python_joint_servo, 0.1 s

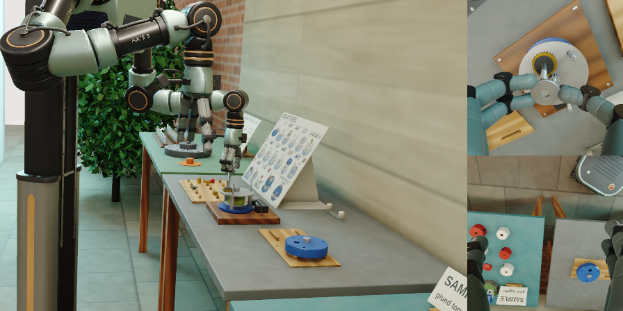R joints 0 54 125 59 -108 -91, 384 -371 349, 3 0 -100, -50 87 -1, 126, tips 0 -75 146, 12 74 147, -12 74 147. L joints -10 16 109 16 -97 -97, 362 304 148, 0 0 -100, 21 98 0, 21, tips 0 21 129, 12 -16 130, -12 -18 131. Torso joints 930. Base. Camera 617 -1448 519, -14 97 -18, 99 15 7
right.servo_j([0.002, 0.945, 2.183, 1.025, -1.891, -1.582])
right.gripper.move(0.126)
right.move_thumb(0.000, -0.075, 0.146)
right.move_index(0.012, 0.074, 0.147)
right.move_middle(-0.012, 0.074, 0.147)
left.servo_j([-0.182, 0.275, 1.894, 0.274, -1.696, -1.698])
left.gripper.move(0.021)
left.move_thumb(0.000, 0.021, 0.129)
left.move_index(0.012, -0.016, 0.130)
left.move_middle(-0.012, -0.018, 0.131)
torso.move(0.930)
base.move(0.000, 0.000, 0.000)

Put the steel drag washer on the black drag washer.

right.servo_j([0.002, 0.944, 2.183, 1.024, -1.892, -1.583])
left.servo_j([-0.205, 0.274, 1.872, 0.280, -1.650, -1.704])
left.gripper.move(0.007)
left.move_thumb(0.000, 0.018, 0.128)
left.move_index(0.012, -0.015, 0.130)
left.move_middle(-0.012, -0.014, 0.129)
base.move(0.000, 0.000, 0.001)
